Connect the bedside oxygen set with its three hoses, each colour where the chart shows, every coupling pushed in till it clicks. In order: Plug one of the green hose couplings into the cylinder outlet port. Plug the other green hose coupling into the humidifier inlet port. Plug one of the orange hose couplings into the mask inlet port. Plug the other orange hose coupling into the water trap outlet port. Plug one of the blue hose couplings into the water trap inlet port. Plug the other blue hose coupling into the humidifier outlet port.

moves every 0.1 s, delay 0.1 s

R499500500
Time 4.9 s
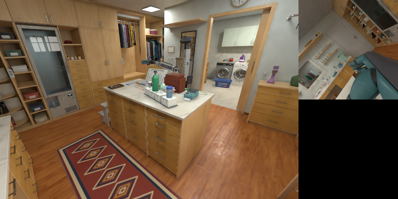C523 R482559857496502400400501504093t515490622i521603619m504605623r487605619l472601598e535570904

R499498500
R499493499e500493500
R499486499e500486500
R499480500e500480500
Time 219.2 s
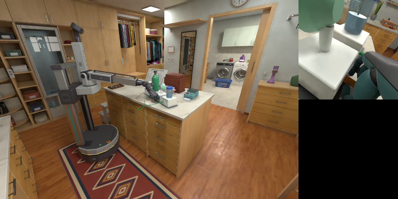C523 R524640582527594521560501420011t516525604i517569605m507533576r492529571l482531562e467594598

Rm500502507r500501503l500501502
Rm500502507r500501503l500501502
Rl500500504
R500497500m499501502
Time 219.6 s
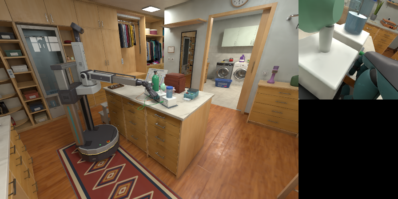C523 R524640582527594521560501420010t518527604i517569605m507535585r492531577l482532567e467594598

R498489498
R494484497m500501501
R490481499499499499500
R485482504498498499500
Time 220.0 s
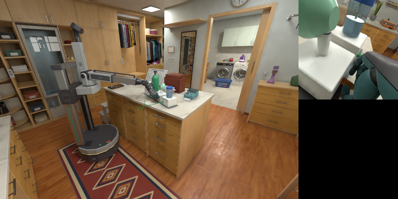C523 R522635581527594521560500420010t518527604i517569605m506536586r492532578l482532570e464588598

R480486511496497499500
R475488518495495498500
R471489524494494498500
R469490528494494498500
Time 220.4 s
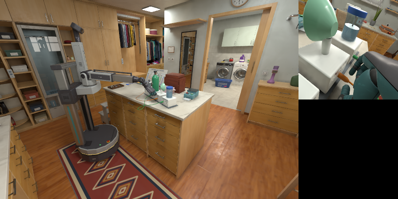C523 R512628587528595516564494424010t518527604i517569605m507536587r492532578l482532570e452584605

R469490532495494498500
R470489534495494499500
R471488535496494500500
R473489536497494500500
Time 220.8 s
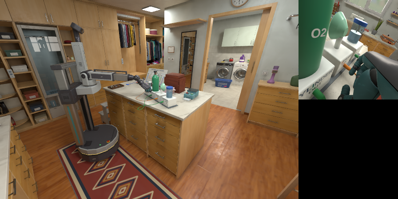C523 R499623602529595510570486431010t518527604i517569605m507536587r492532578l482532570e436580619

R475490538497494500500
R476491539497493500500
R477491540498493500500
R479493542499493501500
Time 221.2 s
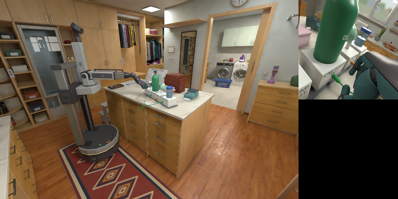C523 R488618619529595508577482438010t518527604i517569605m507536587r492532578l482532570e424577632

R481495543500492501500
R483497543500492502500
R486498544501492502500
R490499545502492502500
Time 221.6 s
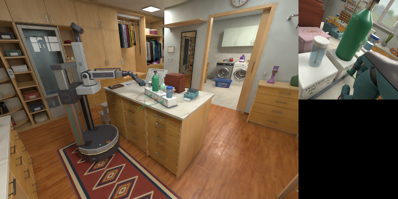C523 R480615638527596510583482448010t518527604i517569605m507536587r492532578l482532570e417574645

R493502546503491502500
R497505545503491502500
R501508544504491503500
R505511542505490504500
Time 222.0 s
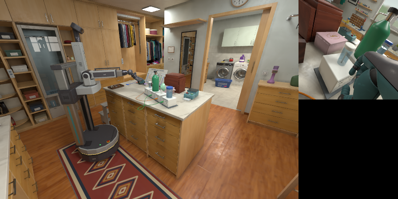C523 R478615659523596516590486458010t518527604i517569605m507536587r492532578l482532570e417574656

R510516539506489505500
R515519534506489505500
R518521529506490505500
R517520521506492505500
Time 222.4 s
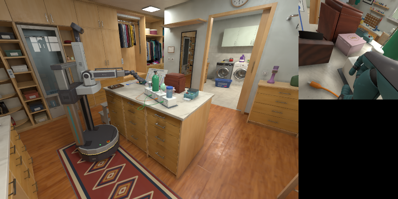C523 R483622675513596526596495472010t518527604i517569605m507536587r492532578l482532570e426578662

R513515513504494503500
R508509506503497502500
R504504502502499501500
hold
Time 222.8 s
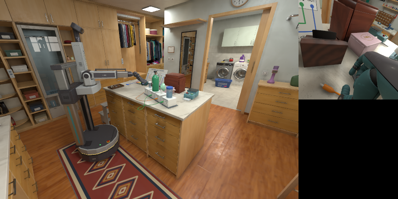C523 R487627681507595532598500479010t518527604i517569605m507536587r492532578l482532570e432581662

hold
hold
hold
R501510504
R501519510
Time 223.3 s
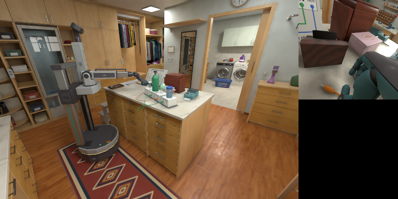C523 R487628682507594532598500479010t518527604i517569605m507536587r492532578l482532570e432582663

R502528514
R503533515499501500500
R503533513
R502530509
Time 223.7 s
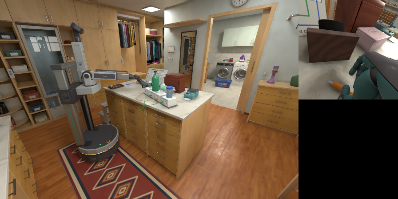C523 R488641688507595531598500478010t518527604i517569605m507536587r492532578l482532570e433593669

R501524505
R500519502
R500514501
R500511500
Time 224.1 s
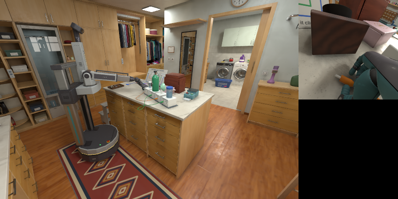C523 R489649690507595531598500478010t518527604i517569605m507536587r492532578l482532570e434600670

hold
R500504499
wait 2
R500503499t500503500i500498501
R500502499t500505500i501496501
hold
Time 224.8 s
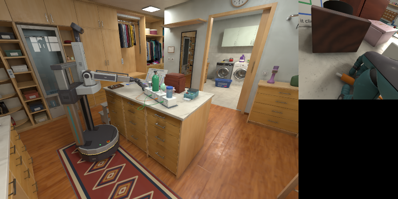C523 R489650690507595531598500478007t518529604i518567605m507536587r492532578l482532570e434601670

Ri501496500
Rt500502500i500495499
Ri500495499
Rt500502500i500495499
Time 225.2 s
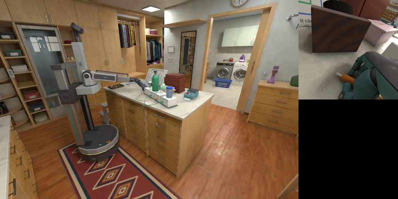C523 R488650690507595531598500478001t518533604i519561604m507537587r492532578l482532570e434601670

R501500499t500501500i500499500
R501494499t501508496i502491495m500499498r500499498l501500499
R500485499500501500500t502518489i504483488m500498496r500499496l501499497
R497476498499502499500t502516490i504484489m500498496l502499496
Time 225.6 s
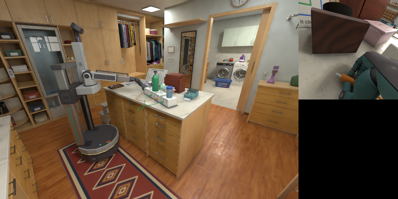C523 R488646690507595531597500478000t518534603i519558603m507536585r492531577l482532569e433598670

R491471495498504498500t501513493i502488492m500498496r500499496l502499496
R484469489497507497500i502489493m500498496r500499496l502500496
R477472483496510496500t501514492i502487493m500498496r500499496l501499496
R476474478496511496500t502517489i501485490m500499496r500499496l501499496
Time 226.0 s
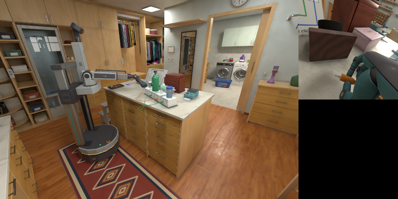C523 R482633686514595526595494468000t517535605i523558603m507533580r492530573l484531564e424587671

R477475474496510497500t503519487i500483488m500499496r500499496l501499496
R481476470496510499500t504522484i503481485m500499496r500499496
R484478467497510500500t504524481i505479483m500499496r500499496
R489481464498511501500t504526479i506477481m500499496r500499496l500501499
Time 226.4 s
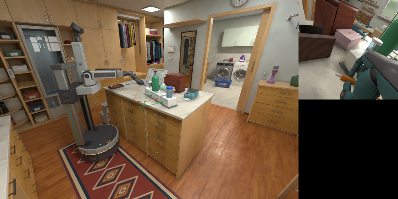C523 R472622673521596519588490454000t518536605i519558603m507532575r492529569l484529559e412578666

R494484461498512502500r500500496l500501499
R498489458499513503500m500500497r500500496
R500494458500513503500l500501499
R502502457501513503500
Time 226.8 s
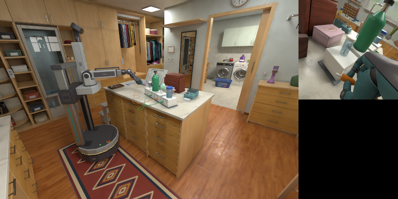C523 R469616656521597514579492439000t518536605i519558603m507532571r492528566l483530557e411573658

R503509458502513503500t504525478m500501498r500500497
R503517460504512503500
R503523463505511502500
R505527467505512503500
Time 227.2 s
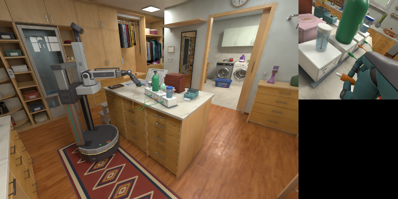C523 R470622639520597517566499425000t518536605i519558603m507533570r492528564l483531557e414576646

R509530471506512504500
R513530476506511505500
R515527482505510505500
R512520488504508504500
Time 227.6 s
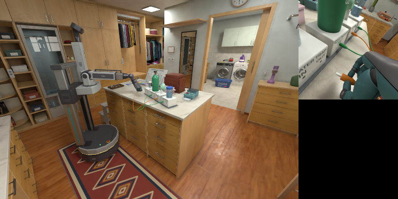C523 R474634628517596523553511416000t518536605i519558603m507533570r492528564l483531557e423584638

R508514492503505502500
R504507496t503524479i505479483
Rt503520483i504482487r499500498l500500499
Rt502516487i503486491m500499498r500500497l500500498
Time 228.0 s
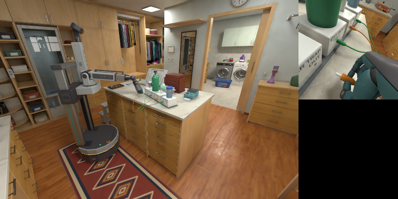C523 R476637626517595525549514414000t518536605i519558604m507533570r492528564l483531556e426586636

Rt502512490i502489494m500499499
R501502500t501512490r500500499l501500500
R503503502498501499500m500500501l501500502
R506505504495501498500
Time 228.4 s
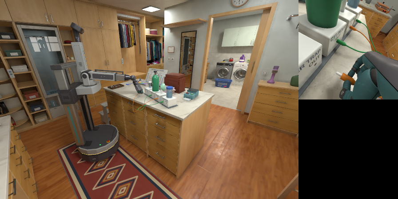C523 R476638627517596524549512413000t519537604i519560605m507532569r492528562l483531555e426587637

R510507507494501496500
R514509508494501496500
R513508508495501497500
R510506506496501497500
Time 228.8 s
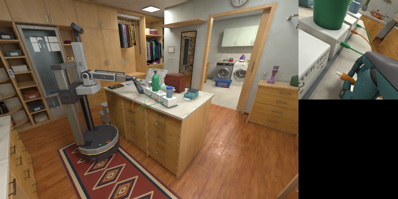C523 R481640629522596515548502412000t519536603i519560605m507532569r492528563l483531556e430591643

R506503503
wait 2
R500502499
Rt500511492i503487492r499501500
hold
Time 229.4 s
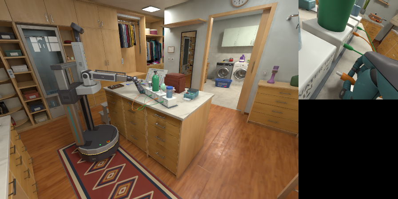C523 R483641630524596513547500412000t519536603i519560605m507532569r492528563l483531556e430592645

hold
R503501501500499501500
R506501503500496501500
R508501504500495501500
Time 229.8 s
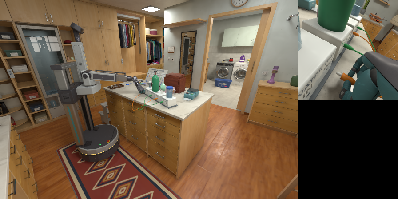C523 R484641631523596513548500413000t519536604i519560605m507532569r492529564l483531556e431592645

R509501504500497501500
R507501503500498500500
R503502501500499500500
hold
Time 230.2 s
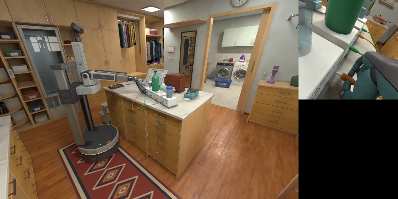C523 R486641632522597514553501415000t519536604i519560605m507532569r492529564l483531556e434592645

hold
R501501500
R503501501
R504501502
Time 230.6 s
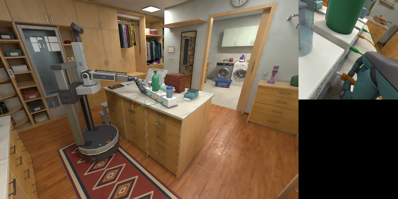C523 R487641632521597514553501415000t519536604i519560605m507532569r492529564l483531556e434592645

R504501502500501499500
R505501502
R505501502500500500500
R504501501
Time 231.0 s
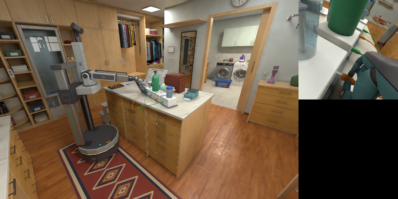C523 R489640633522597514552500415000t518536604i519560605m507532569r492529564l483531556e436592646

R503501501t500513492i503485490m500501501
Rt501515490i504483488
Rt502518488i504481486
Rt503520485i505479483
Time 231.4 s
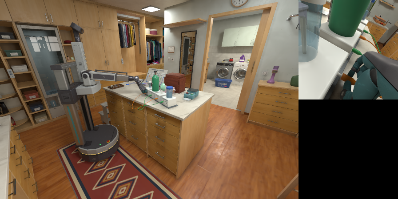C523 R489640633522597514552500415000t518536604i519559604m507533570r492529564l483531556e436592647

Rt503524482i506477481
R503503502t503525480i506476479
R505503504i506477480
R506503505
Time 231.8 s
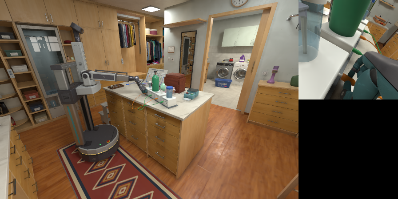C523 R490640634522596514552500415000t518536604i519558603m507533570r492529564l483531556e437592647

R505503504
R505503504
R505503504
R505503504
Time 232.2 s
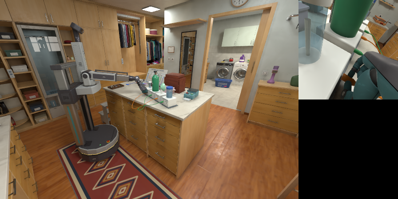C523 R490640634522596514552500414000t516537604i519558603m507533570r492529564l483531556e438592647

hold
R504503504
hold
Rt506524479i506477482
R504503505
R504502505
R504502506
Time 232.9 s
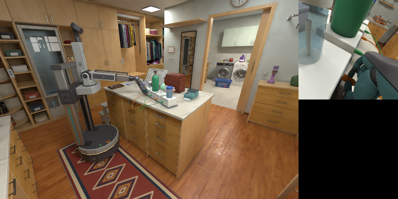C523 R491640634523596514552500414000t516537604i519558603m507533570r492529564l483531556e438592648

R505502506
R506503506t505524480i506477480
R507503506
hold
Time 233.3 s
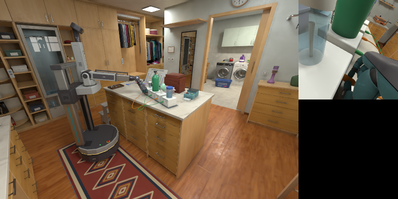C523 R491640635522596514552500414000t517537604i519558603m507533570r492529564l483531556e439592648

R504503505
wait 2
R503503503
R501503502
R500503500
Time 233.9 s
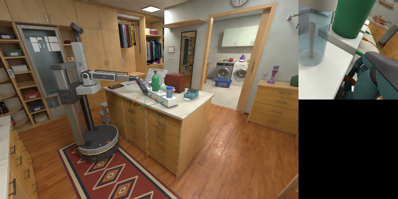C523 R491640635523596514552500414000t517537604i519558603m507533570r492529564l483531556e438592648

R499502499
R499502499
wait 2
Rt501514492i503487492
Rt499500500i500501500r500500501l501500500
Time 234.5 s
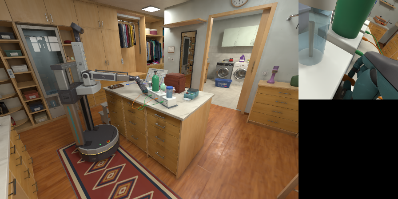C523 R491640635522597514552500415000t518537605i519558603m507533570r492529564l483531556e438591648

Rt500499500r500500499l501500500
Rr500500499l499500500
R501502499t500499499i500499499r500500499l499500500
Rt500499499i500500499
Rt500495501i499504501m500500501r500500501l501500501
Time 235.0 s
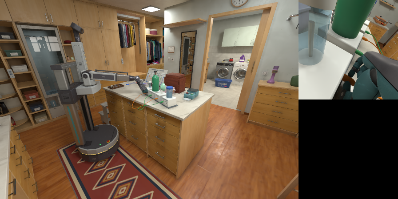C523 R491640635522597514552500415000t518534605i519561603m507533570r492529564l482531556e438592648

Rt499491500i498509502m500502505r500501505l501499505
Rt500491500i499509502m500501510r500500506l501499508
Rt500496499i499505501m500500509r500500507l500500507
Rt500500499i500501500m499502509r499501508l500501505
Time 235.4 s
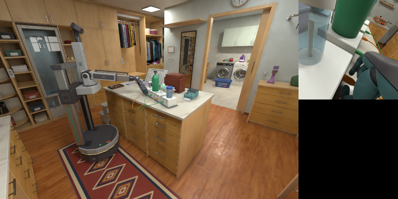C523 R491640635522597514552500415011t518526605i517569605m507534579r492529570l483530562e438592648

Ri500499500m499502507r499502506l500502508
Rm500501503r499502505
Rm500501503
R500497499m500501502l500501502
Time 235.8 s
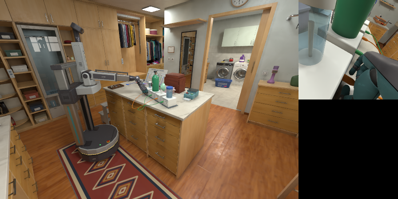C523 R491640635522597514552500415010t517527604i517569605m507535584r491531578l482531569e438592648

R498489498l500501502
R494482499499498500500
R489478502499495500500
R485478509499492499500
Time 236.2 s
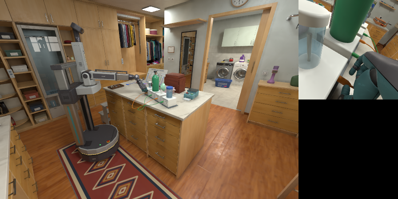C523 R488633635522597514555499416010t517527604i517569605m506536586r491531578l482532570e435585647

R481482516498488499500
R480486521497485499500
R480489525496484499500
R481490529496483498500
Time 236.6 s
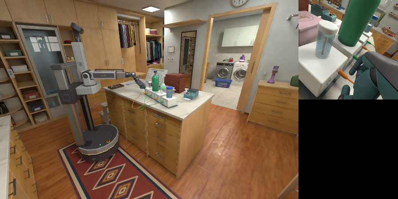C523 R480625644520597513571494430010t517527604i517569605m506536586r491531578l482532570e423580651

R482491533497482498500
R485492535497481499500
R487493536497481499500
R489495537498482499500
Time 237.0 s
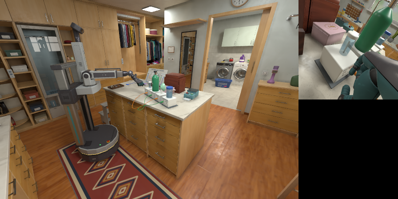C523 R473621660519597513587489452010t517527604i517569605m506536586r491531578l482532570e414577658

R490497539498483499500
R491498540498483499500
R491499539498482499500
R491500539499482500500
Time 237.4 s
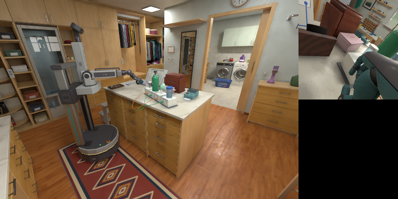C523 R469619677517598513596486477010t517527604i517569605m506536586r491531578l482532570e409576666

R490501539499482500500
R489502538499482500500
R488503538499482500500
R487503538499482499500
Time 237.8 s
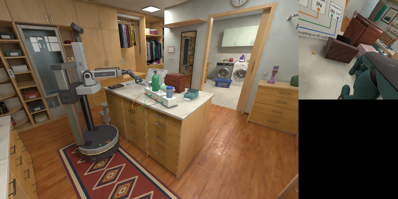C523 R464619695514598514599486504010t517527604i517569605m506536586r491531578l482532570e407576674

R486504537499482499500
R486504537499482500500
R485505537499482501500
R484505537500482501500
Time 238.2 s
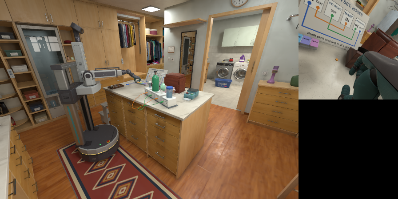C523 R458621712511598514594485531010t517527604i517569605m506536586r491531578l482532570e406577682

R484505536500482501500
R483506536500482501500
R483506536500482501500
R482506535500481502500
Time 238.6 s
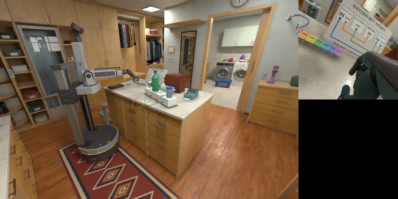C523 R450622728506599515582487555010t517527604i517569605m506536586r491531578l482532570e405578690

R481506535499481502500
R481506535499482502500
R480507534500482503500
R480507533500481504500
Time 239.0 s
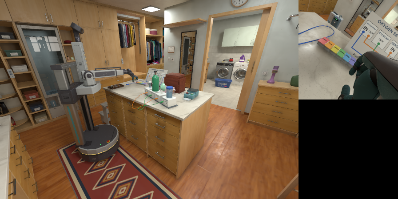C523 R442625744500599513564490576010t517527604i517569605m506536586r491531578l482532570e407579700

R479507533500481505500
R480507531500481505500
R480508530500481505500
R481508529500481506500
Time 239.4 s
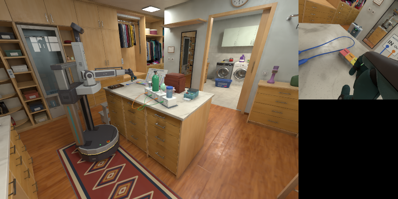C523 R433627758490599511540494591010t517527604i517569605m506536586r491531578l482532570e410581711

R481507527499482507500
R482507525499482507500
R482507524499482507500
R483507523499482508500
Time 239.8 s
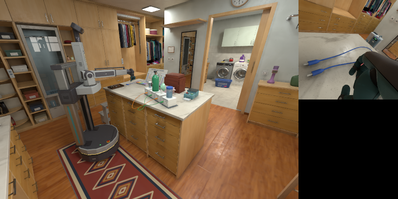C523 R424630770479598505514498599010t517527604i517569605m506536586r491531578l482532570e415583724

R485506520499483508500
R488505517499485507500
R491504513499488505500
R494503508499492504500
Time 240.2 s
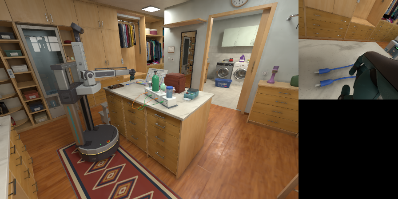C523 R418631778470595497492500600010t517527604i517569605m506536586r491531578l482532570e420585735

R497503504500495503500
R499502502
hold
hold
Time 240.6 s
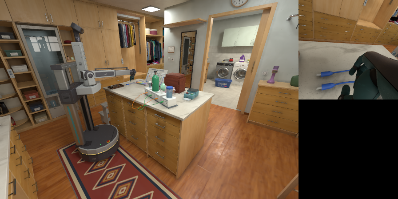C523 R417632779468595496487500599010t517527604i517569605m506536586r491531578l482532570e422586738

hold
R495507498500499500500
R488514497500498500500
R483520497500496500500
R483524496500494501500
